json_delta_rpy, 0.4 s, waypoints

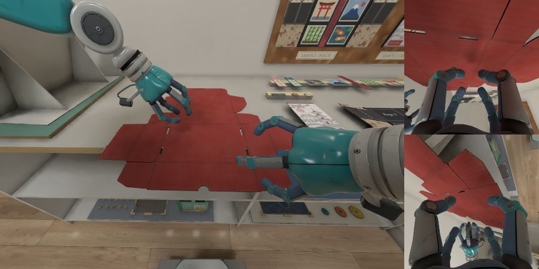R 314 -111 872, 61 33 -72, -30 94 18, 76, tips 0 -45 123, 45 0 123, 0 45 123, -45 0 123. L 476 56 864, 11 -55 -82, 63 68 -37, 36, tips 0 25 123, 25 0 123, 0 -25 123, -25 0 123. Base. Head 0 42. Camera 160 0 1064, 74 0 -67, 0 -100 0

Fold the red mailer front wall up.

{"right": {"position": {"x": -26.7, "y": 78.8, "z": -39.6}, "rotation": {"roll": 1.9, "pitch": -4.0, "yaw": 6.4}, "thumb": {"thumb_x": 0.0, "thumb_y": -0.2, "thumb_z": 0.0}, "index": {"index_x": 0.3, "index_y": 0.0, "index_z": 0.0}, "middle": {"middle_x": 0.0, "middle_y": -0.1, "middle_z": 0.0}, "ring": {"ring_x": 0.2, "ring_y": 0.0, "ring_z": 0.0}}, "left": {"position": {"x": -10.5, "y": -38.9, "z": -23.3}, "rotation": {"roll": -5.2, "pitch": 1.5, "yaw": -9.8}, "thumb": {"thumb_x": 0.0, "thumb_y": 0.3, "thumb_z": 0.1}, "index": {"index_x": 0.3, "index_y": 0.0, "index_z": 0.0}, "middle": {"middle_x": 0.0, "middle_y": -0.5, "middle_z": 0.1}, "ring": {"ring_x": -0.2, "ring_y": 0.0, "ring_z": -0.2}}, "base": {"forward": -0.1, "left": 0.0, "turn_left": 0.0}}
